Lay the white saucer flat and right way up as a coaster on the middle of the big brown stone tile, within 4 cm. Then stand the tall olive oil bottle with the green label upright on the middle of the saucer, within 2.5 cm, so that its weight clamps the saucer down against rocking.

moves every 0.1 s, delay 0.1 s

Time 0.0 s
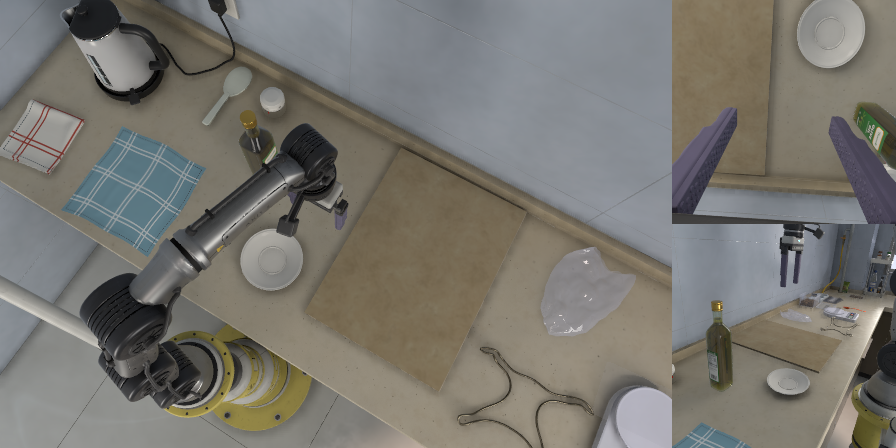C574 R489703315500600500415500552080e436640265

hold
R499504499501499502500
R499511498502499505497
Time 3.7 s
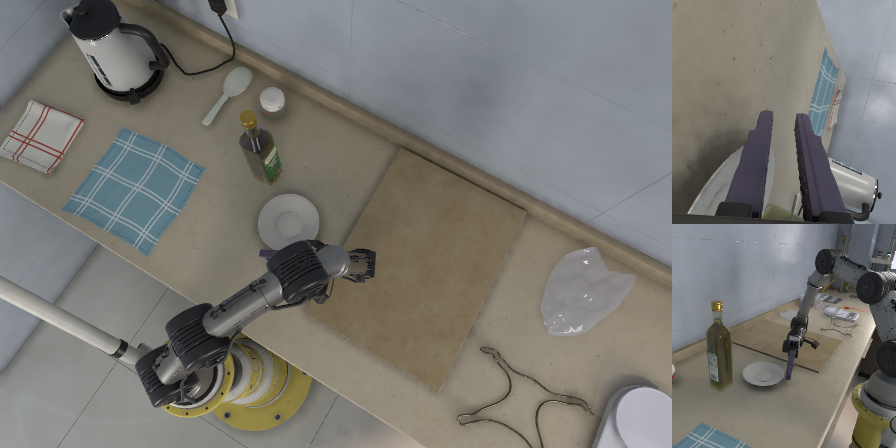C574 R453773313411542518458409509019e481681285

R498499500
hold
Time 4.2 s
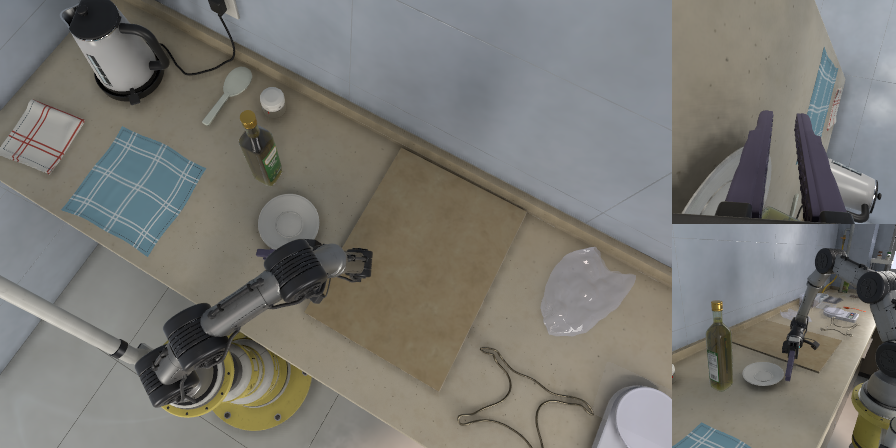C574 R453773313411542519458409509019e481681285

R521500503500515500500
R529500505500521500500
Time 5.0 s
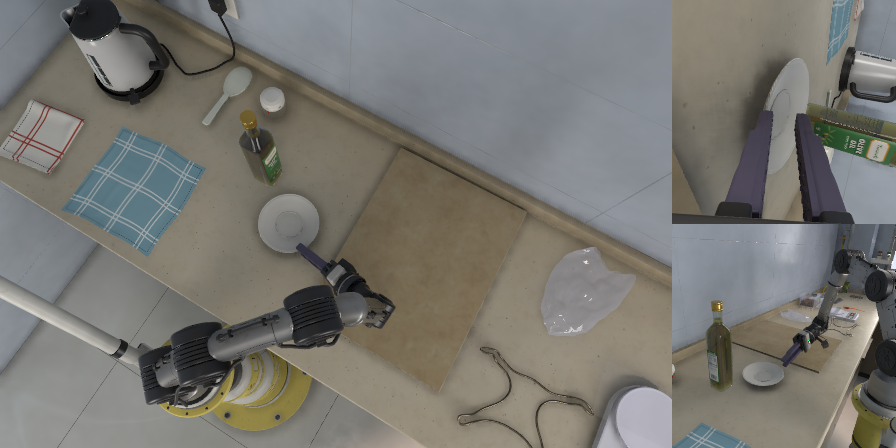C574 R479773316438542567472409531019e488680266

R508500501
hold
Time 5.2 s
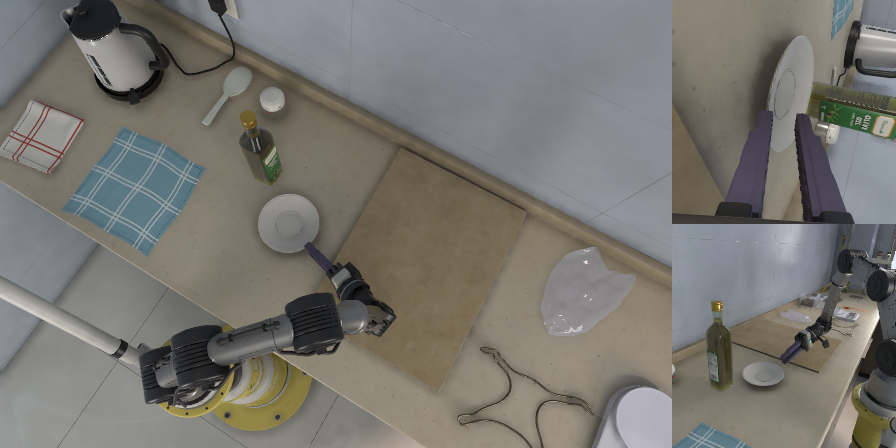C574 R481773317443542571474409533019e488680265

hold
hold
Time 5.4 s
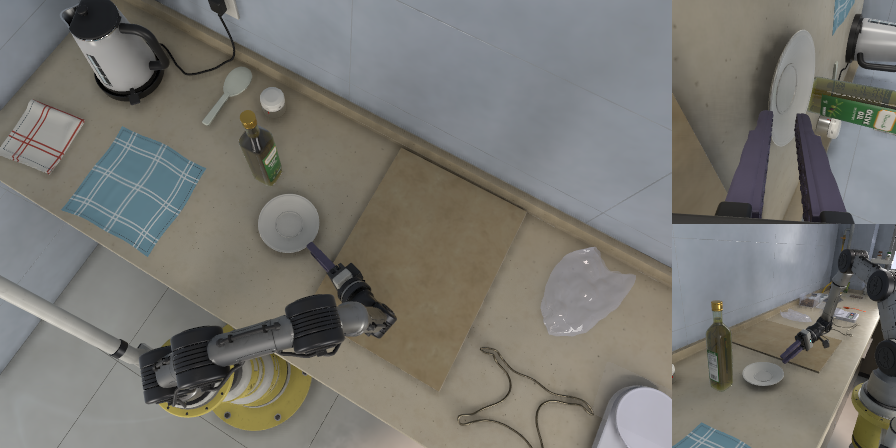C574 R482773317443542571474409533019e488680265

R499502501
R498505502
R497508504
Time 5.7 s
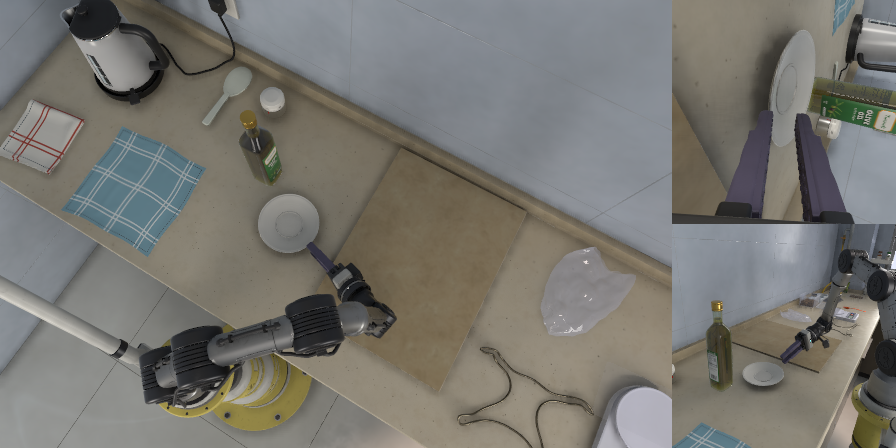C574 R481774317443542570474409533019e488681265

R495510505
R494509506
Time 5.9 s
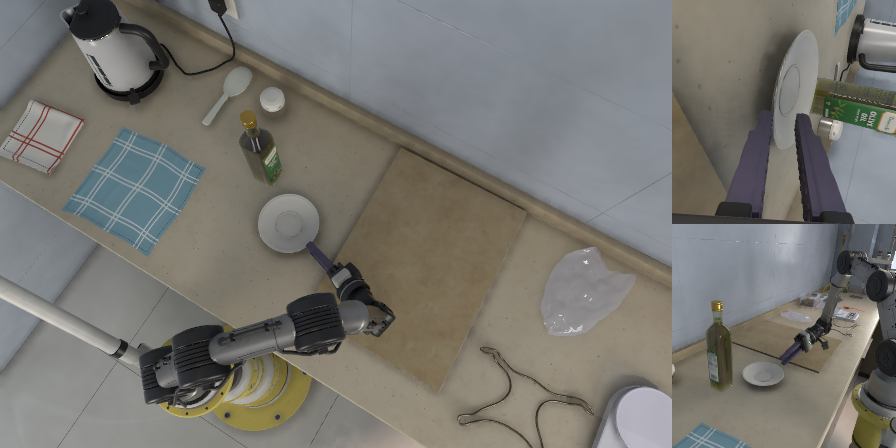C574 R481776318443542571474409533019e489683267

R493507507
R493505509
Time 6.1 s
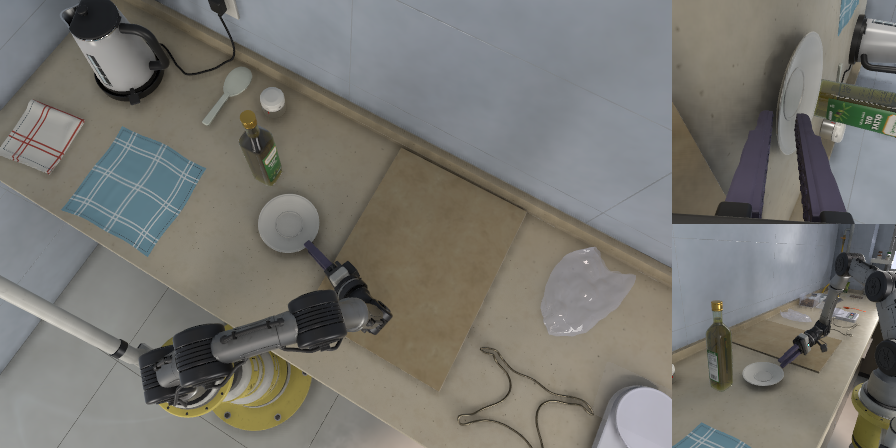C574 R479778319443542570474409533019e489684268

R493502509
R494501508
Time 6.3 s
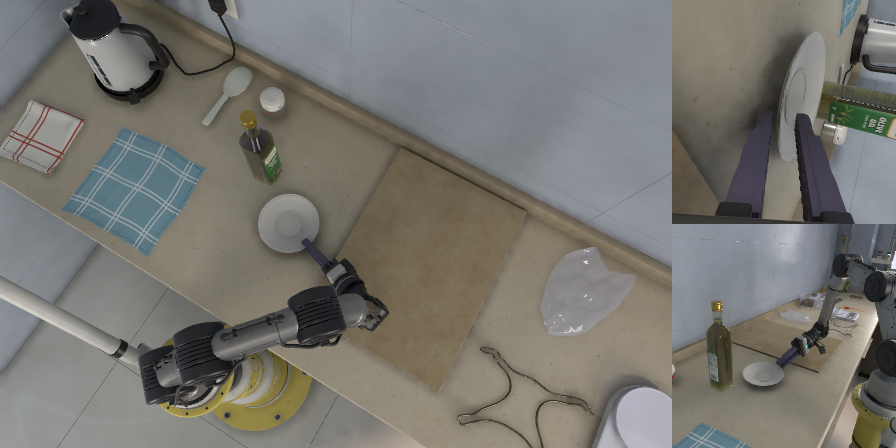C574 R478779321443542570474409533019e489684269

R496500506
R497500502
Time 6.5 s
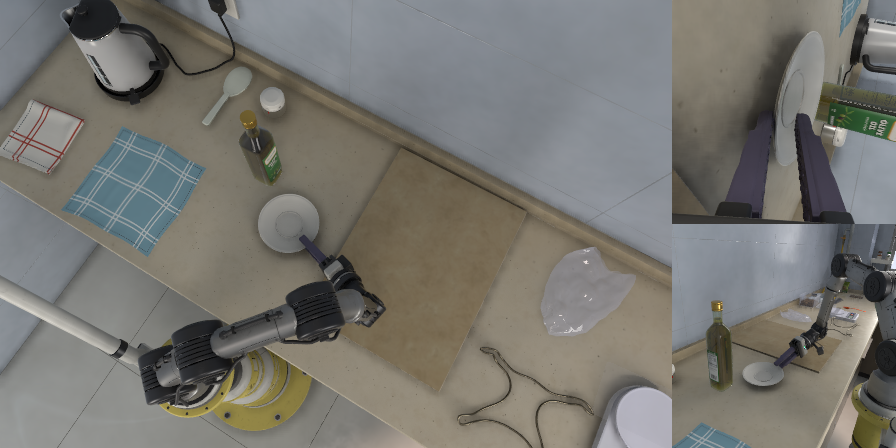C574 R476779323443542570474409533019e488684271

hold
R500500500
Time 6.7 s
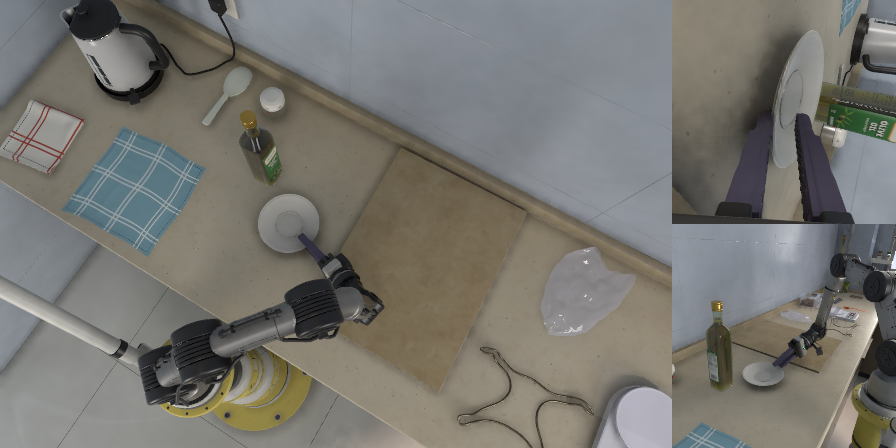C574 R476779323443542570474409533019e488684271

R500500500500501500481
hold
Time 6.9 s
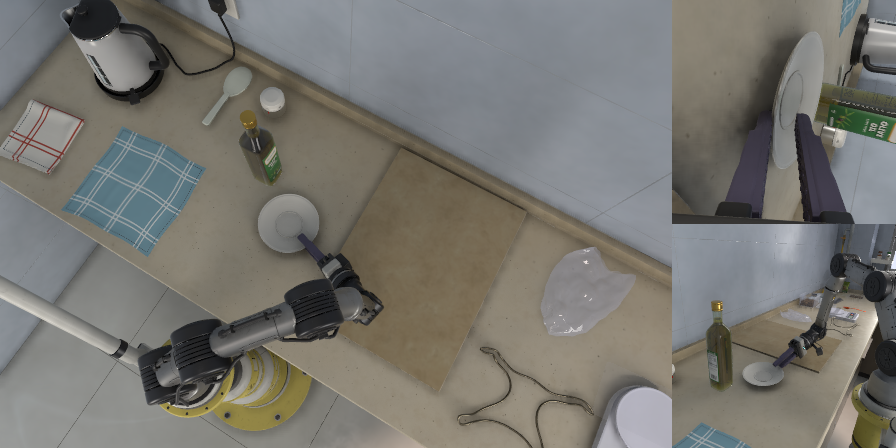C574 R476779323443542570474409533019e488684271

R500500500500500500500
hold
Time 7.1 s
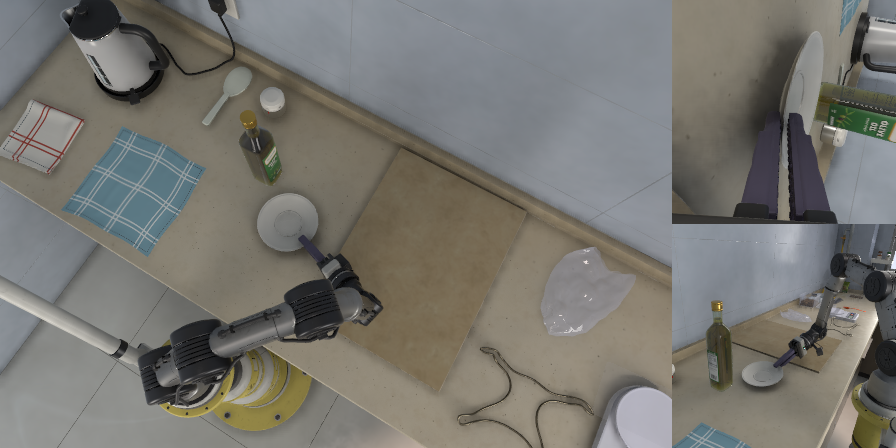C574 R476779323444542571474409533002e488684271

R500499500
R500495500
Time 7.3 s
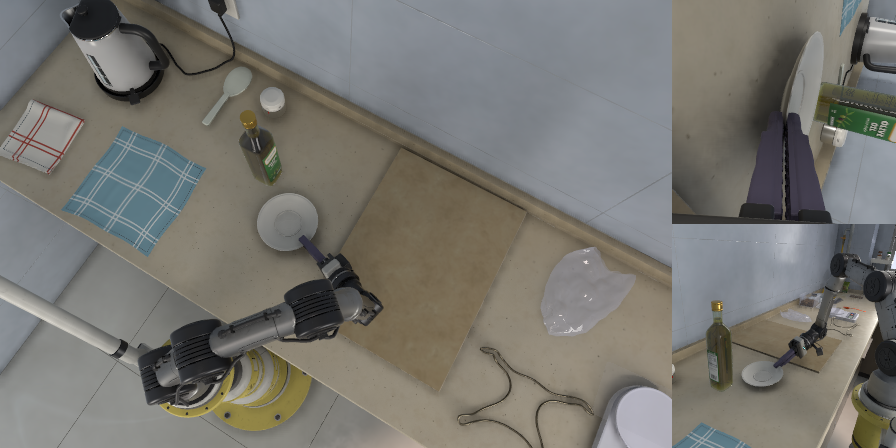C574 R476779323443542571474409533002e488684271

R500490500
R500483500
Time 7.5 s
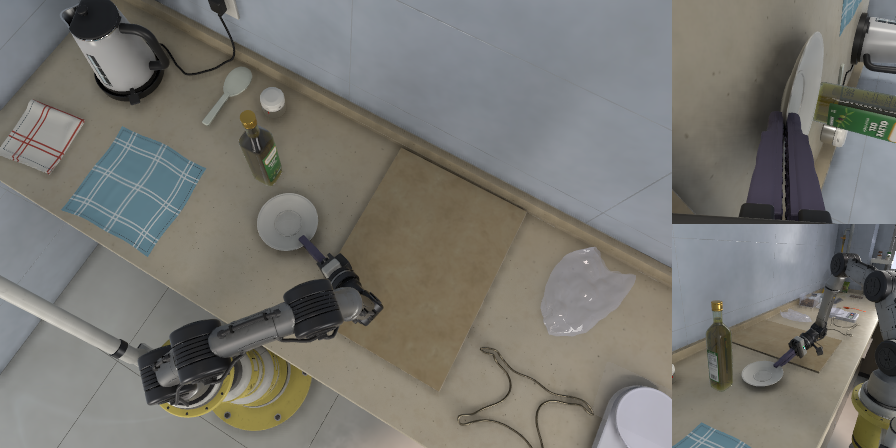C574 R476778323444543571473410534002e487682271

R500478500
R500482500
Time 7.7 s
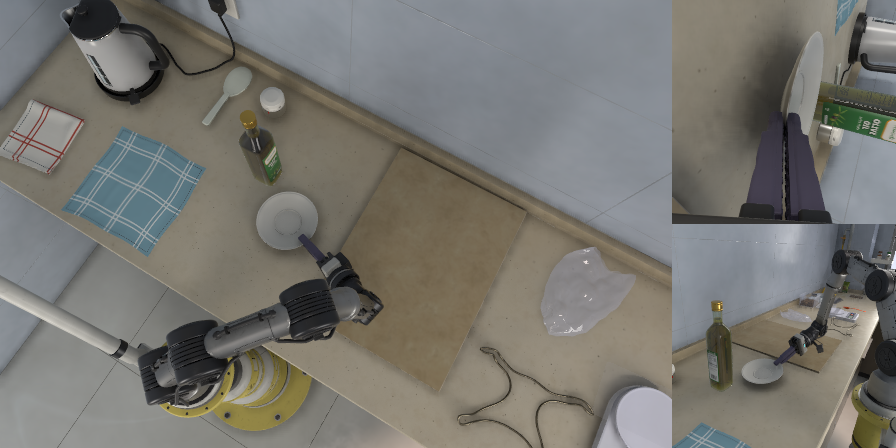C574 R476775323444543571473410534002e486680270

R500487500
hold
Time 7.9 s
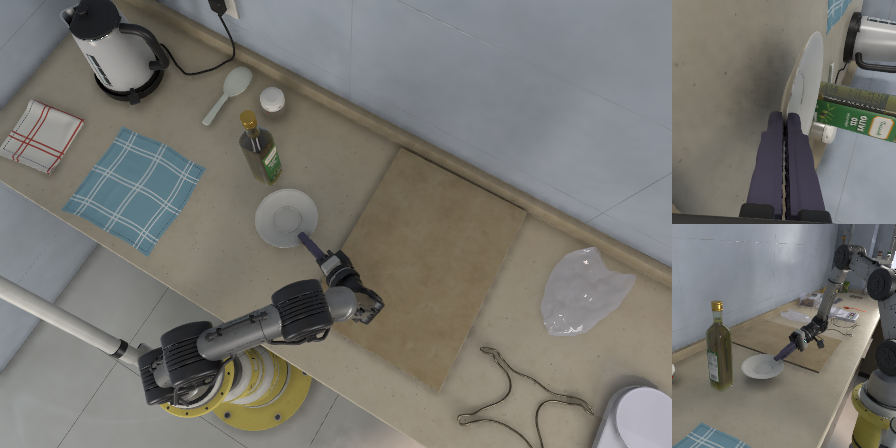C574 R476770323444543571473410534002e483676270

R500498500
R500499500501500501500
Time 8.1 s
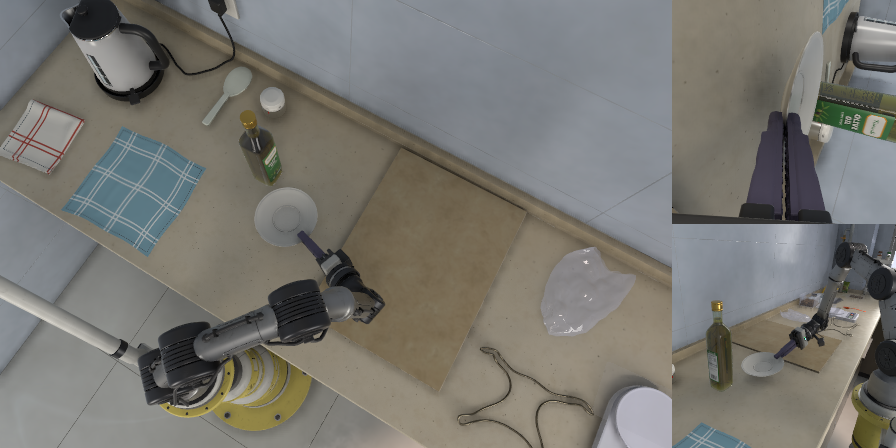C574 R476769323444543571473410534002e483675270

hold
hold
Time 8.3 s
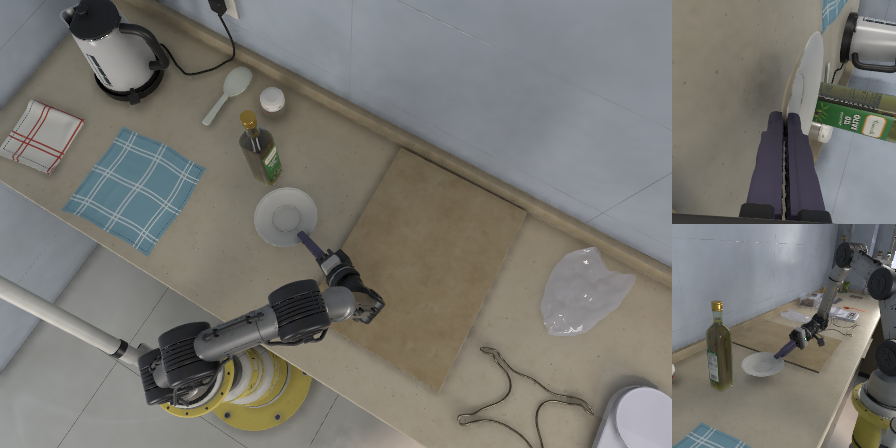C574 R476769323443542571474409533002e483676270

R506499498501501500500
R514499496501502500500
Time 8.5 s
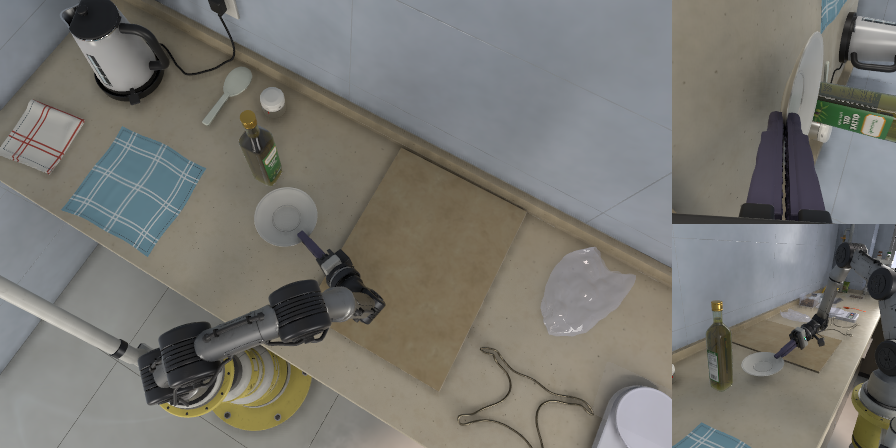C574 R476769323443542571474409533002e483676269

R524498492500503500500
R533496489500505500500
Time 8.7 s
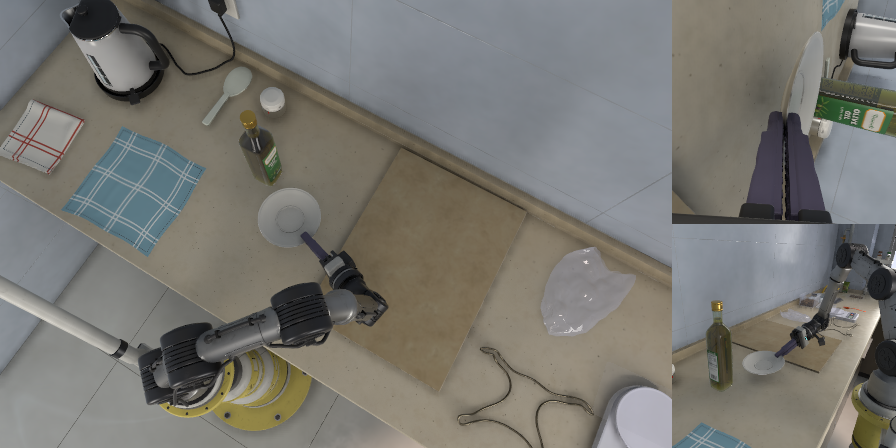C574 R479769323444542572474409533002e484676268

R541495486500506500500
R547496484500507501500
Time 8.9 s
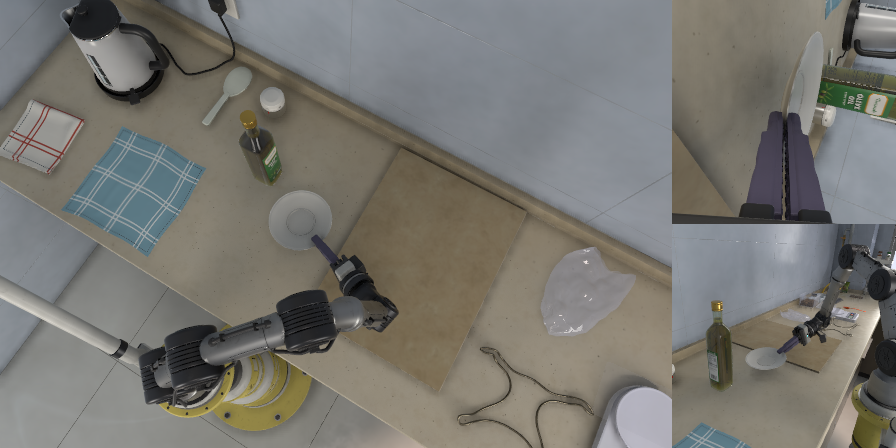C574 R486768320447542574475409534002e486677265

R550497483501507501500
R550497483501507500500
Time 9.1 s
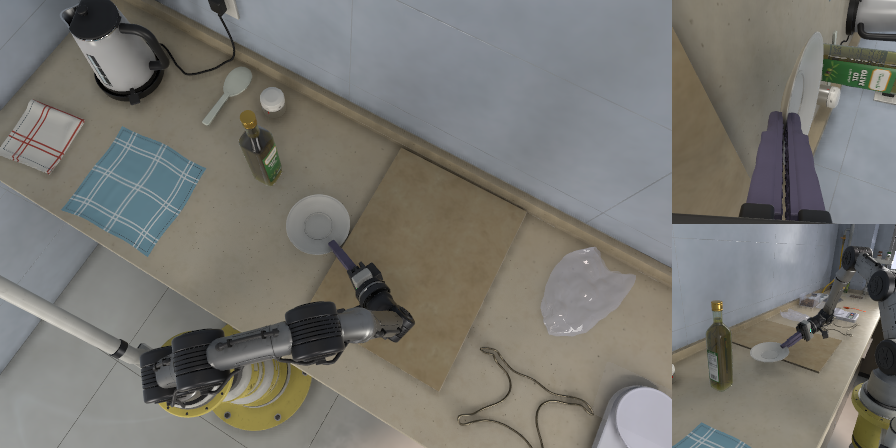C574 R499767315452542577478409536002e491680259

R549498483500508500500
R549500483500508500500
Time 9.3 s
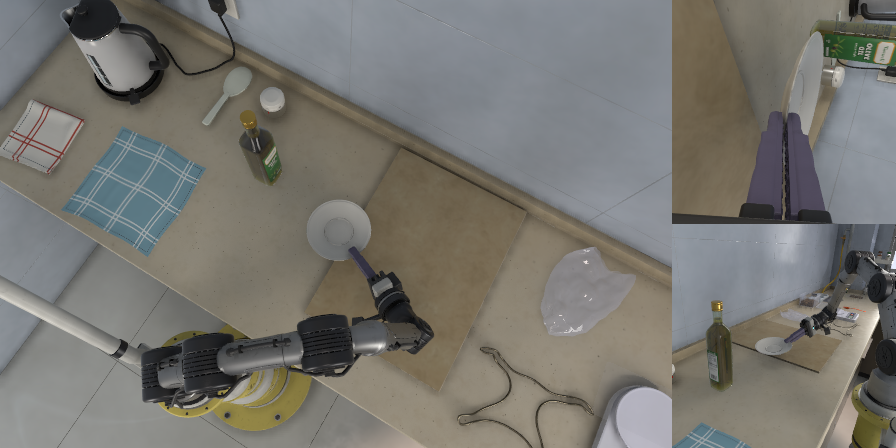C574 R511766311456542579480409537002e494683255

R550501483501507500500
R550503483501507500500
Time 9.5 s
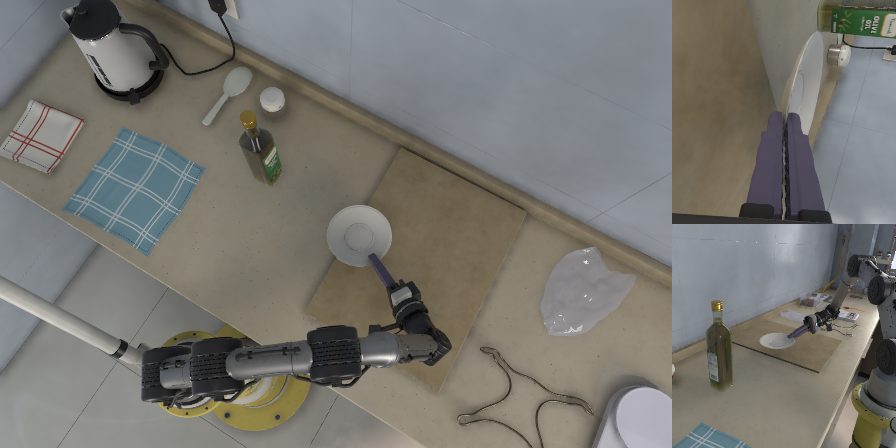C574 R522767307461542582482409538002e498688252

R548506484500507500500
R545510485500507500500
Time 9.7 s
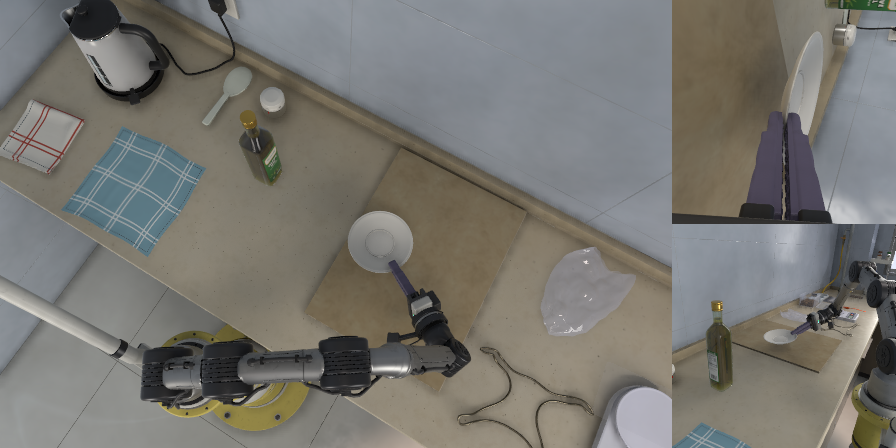C574 R530767304464542583484409539002e500691250

R538513487501505500500
R529515490501504500500
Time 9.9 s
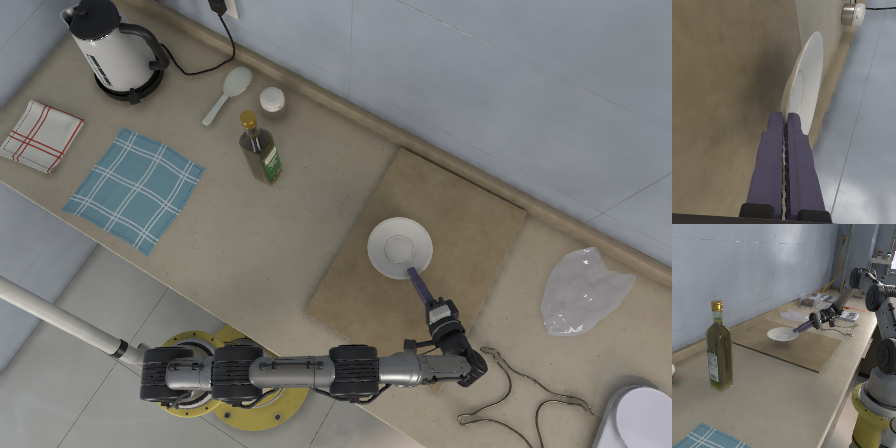C574 R542770300468542585486409540002e505701247

R518514494
R509511497
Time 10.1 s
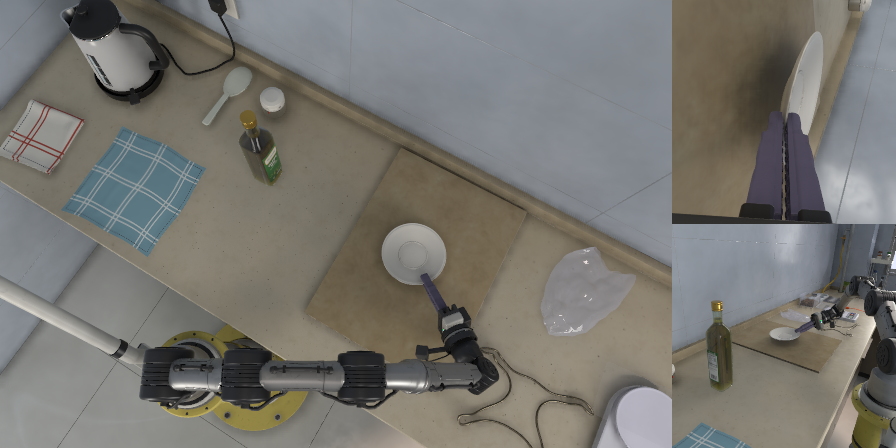C574 R548773298471542586487409540002e507706245

R504508499
R501504500500500499517
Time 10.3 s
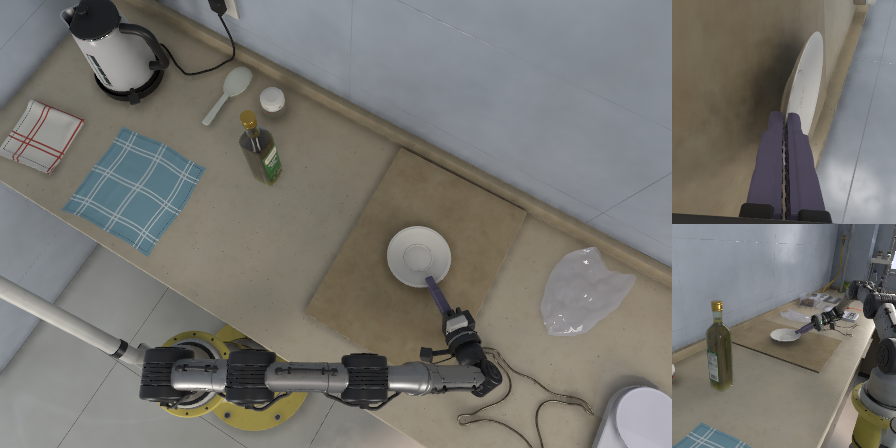C574 R549775297471542586487409540002e507708245

hold
hold
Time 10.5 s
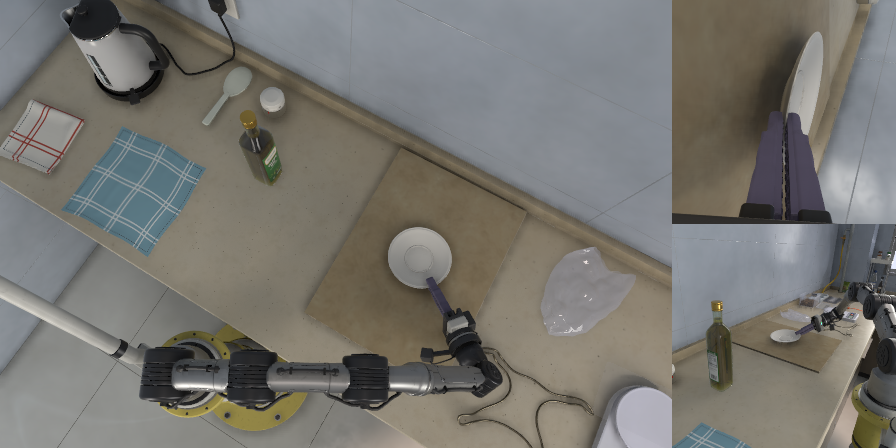C574 R550776297471542586486409540002e508709245

hold
hold
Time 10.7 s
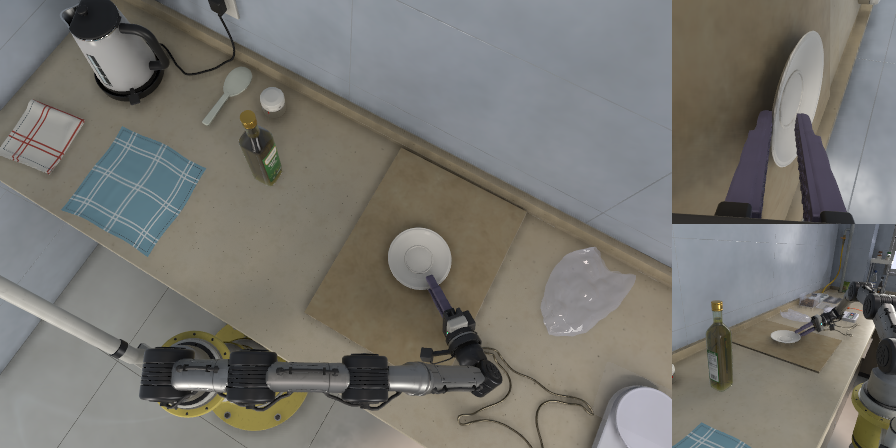C574 R550776297471542586486409540019e508708245

hold
R501500497
R502499494
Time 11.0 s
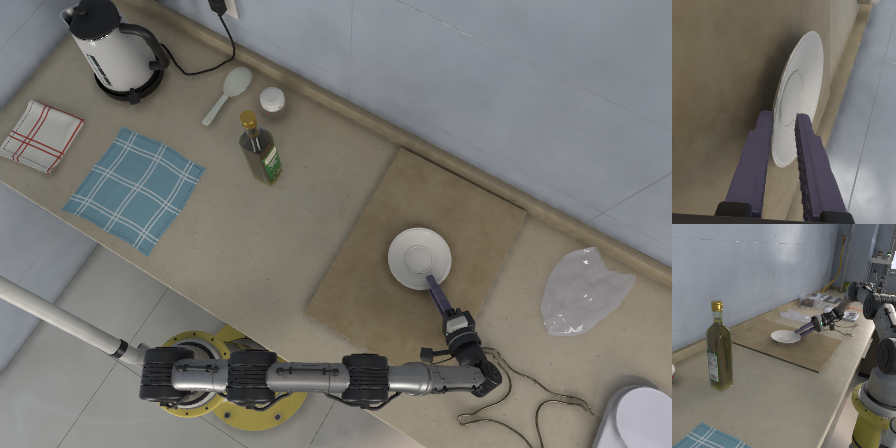C574 R550776297471542586486409540019e508709245

R503495491
R503488489500500501500
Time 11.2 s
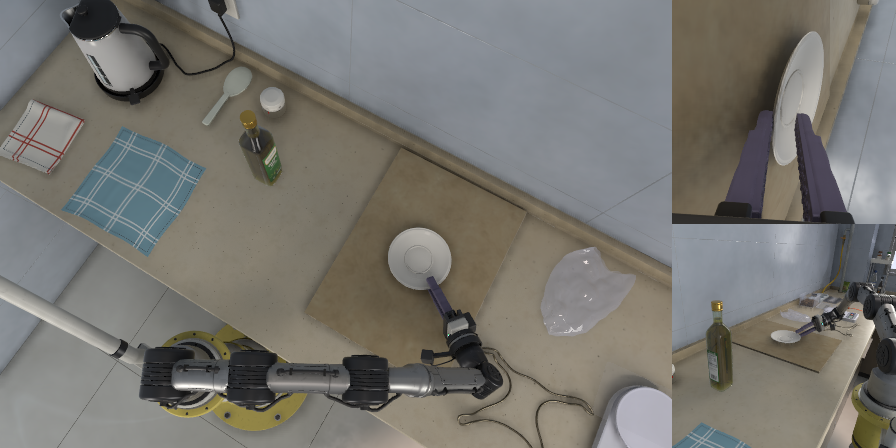C574 R550776296471542586486409540019e508709244

R499475493498501503500
R492462500496502505504
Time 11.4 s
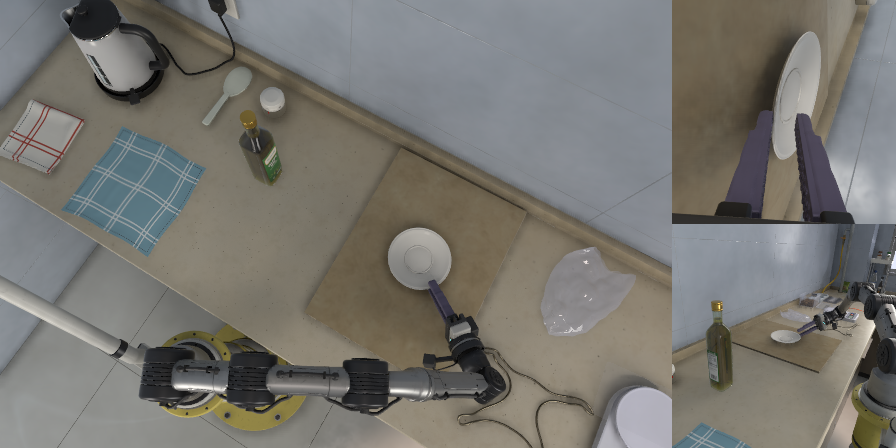C574 R551774294471542586487409540019e507708243

R483454508494504510500
R474451514492505514508
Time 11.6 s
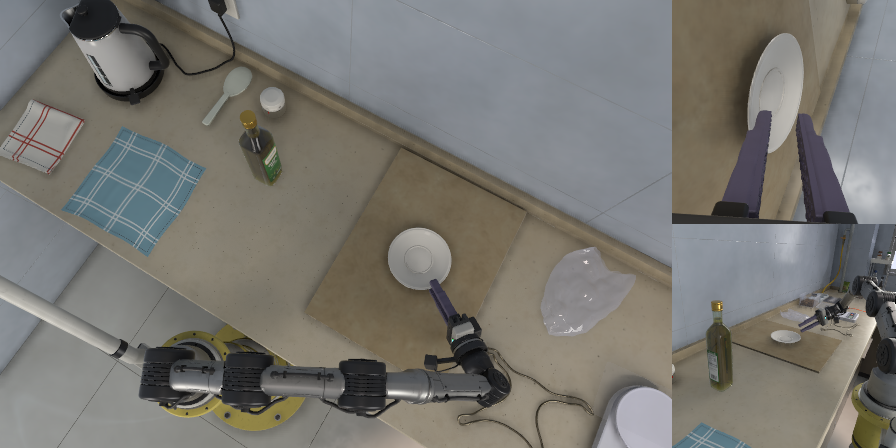C574 R549765293471544585491410543023e505700243

R466454519491505516500
R461458523490505516509
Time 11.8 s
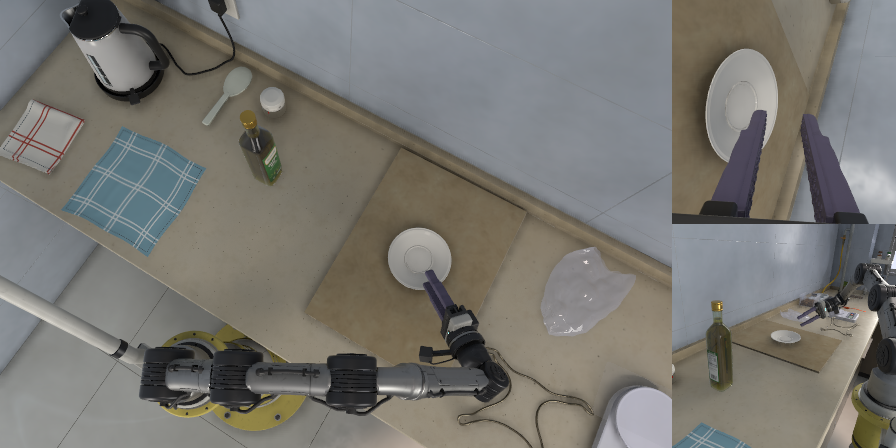C574 R542752298469546583505413550031e497682247

R458464526489506517500
R455468528490506517510
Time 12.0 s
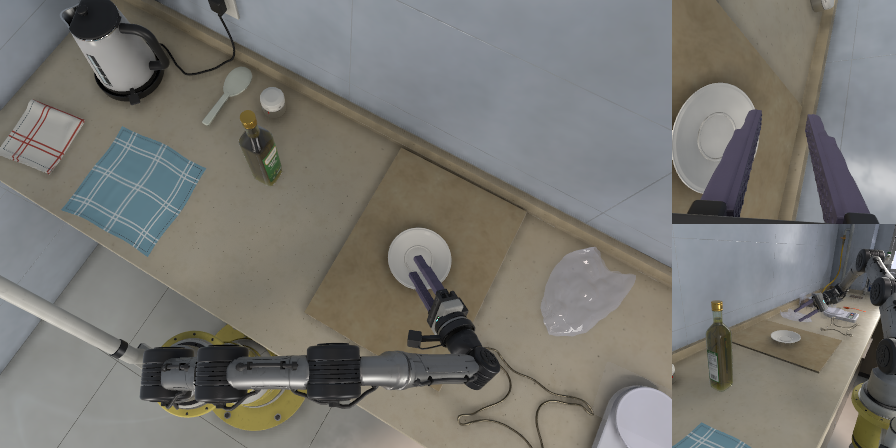C574 R532743303467549581518419556040e489672251

R453471530490505517500
R452474531490505517509
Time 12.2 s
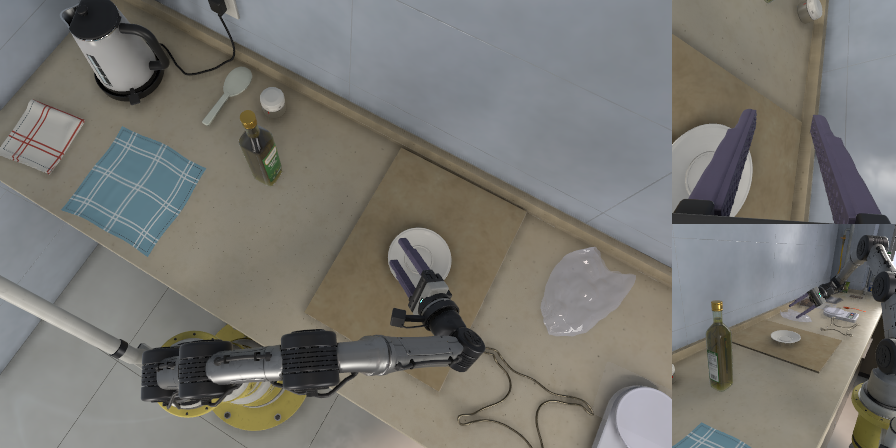C574 R525738308465550579528425560050e485667253

R452477532490506517500
R452480534490506517508
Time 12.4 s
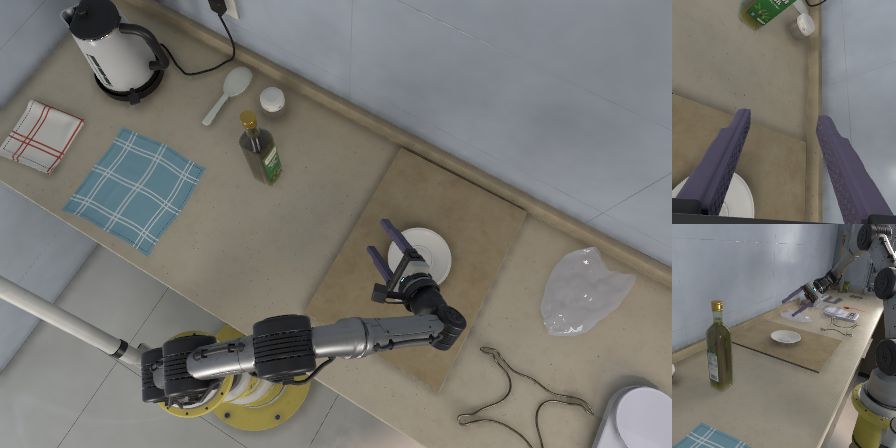C574 R511731317461552576543437565059e473657259

R451482535490506517500
R451484535490506517503
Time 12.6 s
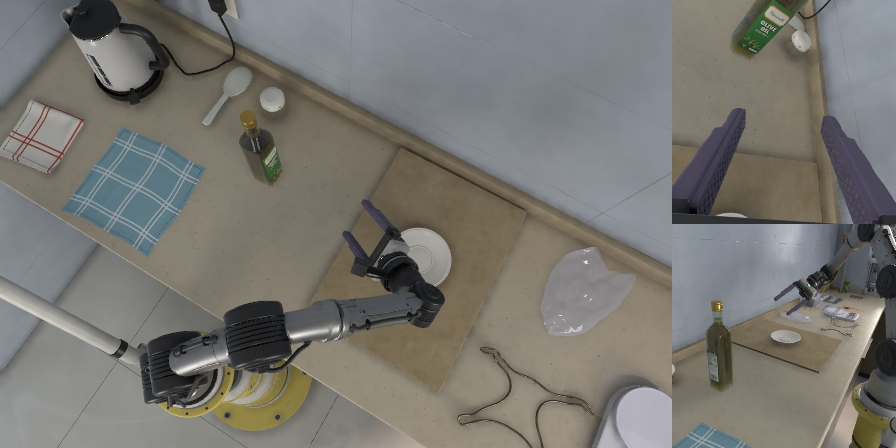C574 R501726325458552574554449567067e466653262

R452486537490506517500
R452488538490506517500
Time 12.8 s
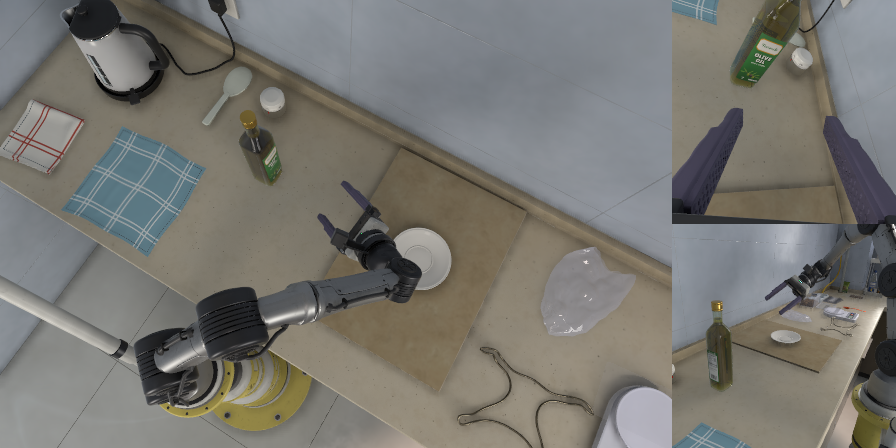C574 R492724331456553573561458567070e462651264

R453489540490506517500
R455491541490506516500
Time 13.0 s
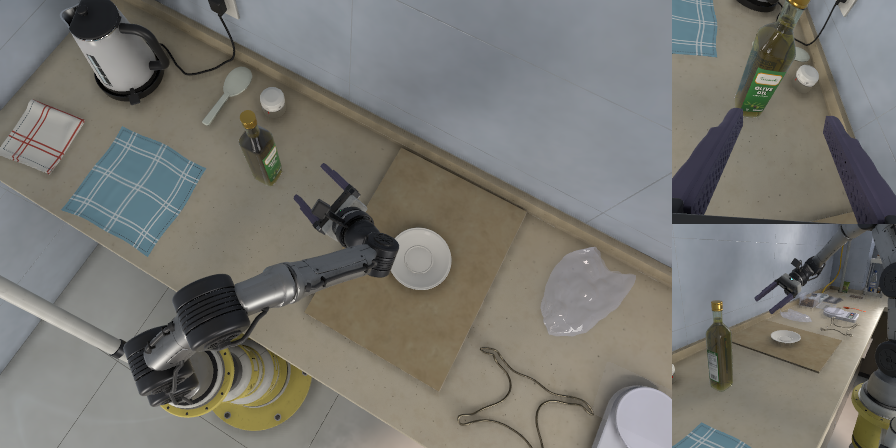C574 R479720342452552570570476567070e454648269

R458493541492505514500
R462495539494504511500
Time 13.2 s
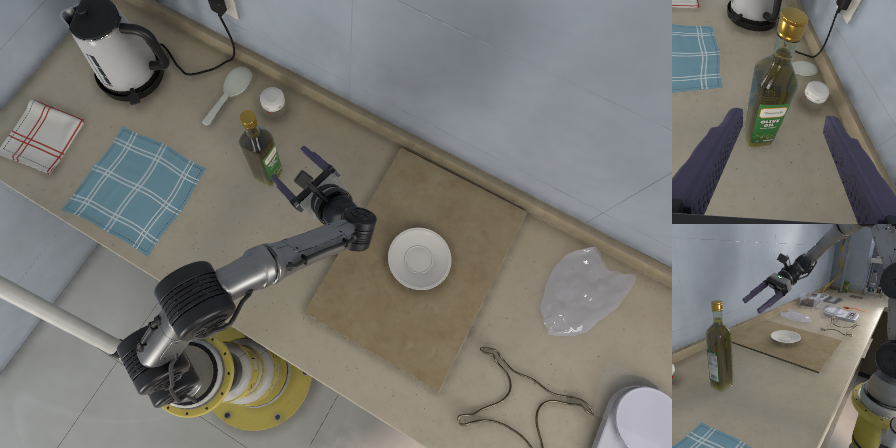C574 R471719349449552569575487565070e452648271

R472497530496502507500
R483498520499501504500
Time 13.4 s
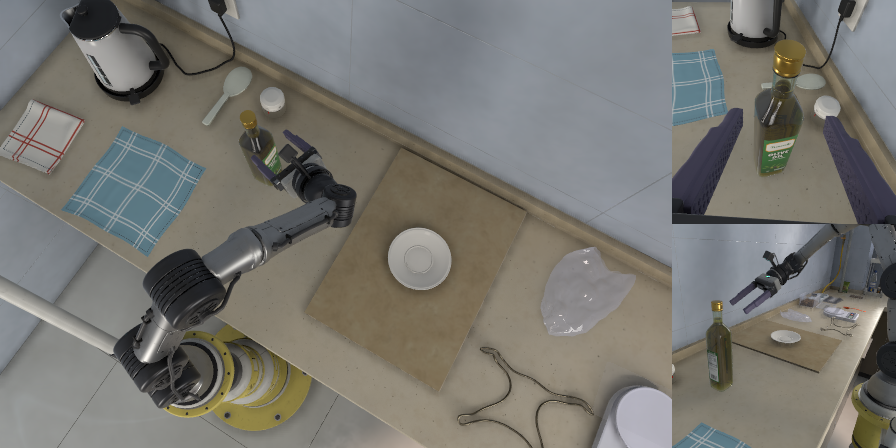C574 R461718359446551567577498563070e448647276

R492500510
hold
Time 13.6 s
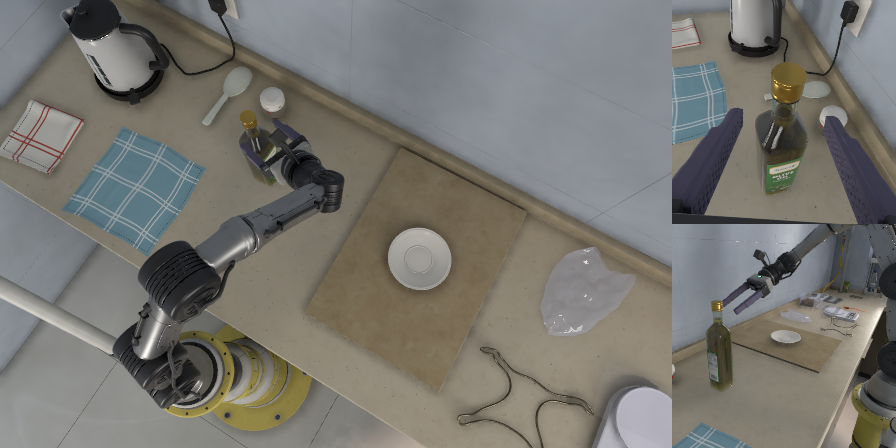C574 R458717363446550567578500563070e448648277

R501500500
hold
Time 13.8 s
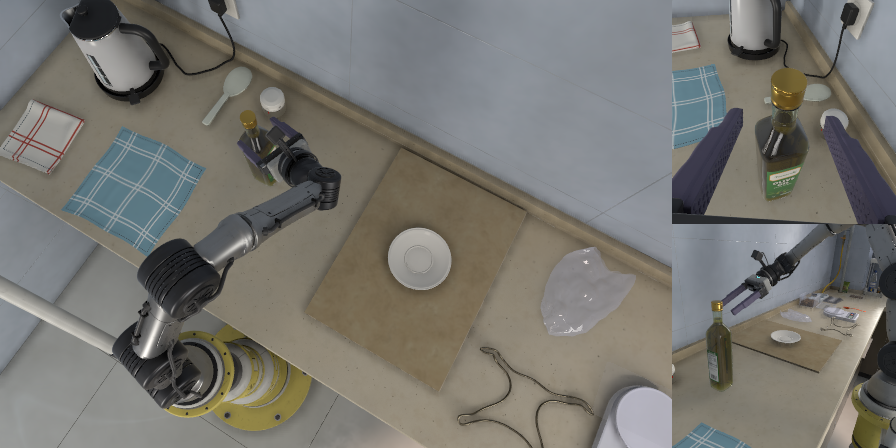C574 R457718363446550568578500563070e448648277

hold
hold
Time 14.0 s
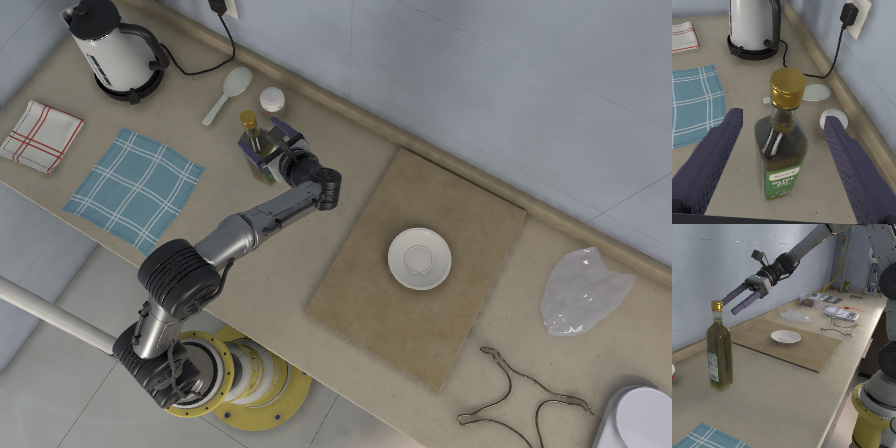C574 R458718363446550568578500563070e448648277

R498502503
R495505507500500500496
R491508511
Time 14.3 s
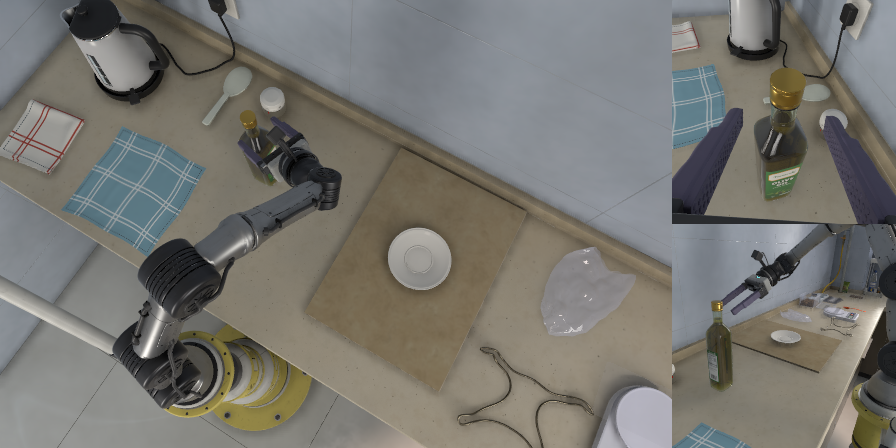C574 R457718364446550568578500563070e448648277

R489511514500500500489
R488512515
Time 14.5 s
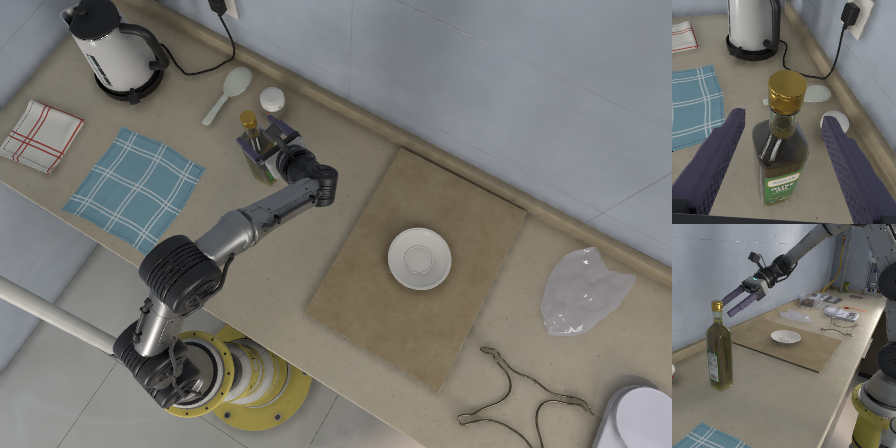C574 R455720367446550568578500563059e448649280

R488511515500500500495
R491508512
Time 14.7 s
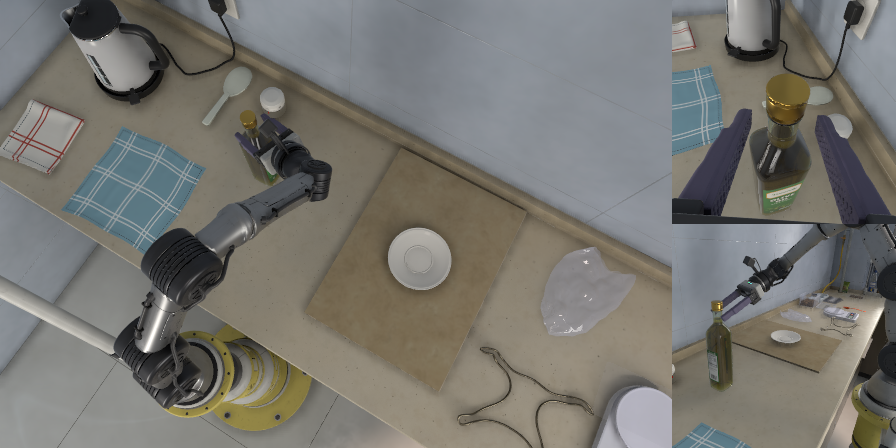C574 R452723370445550568578500563050e448650283

R494506508
R497503504
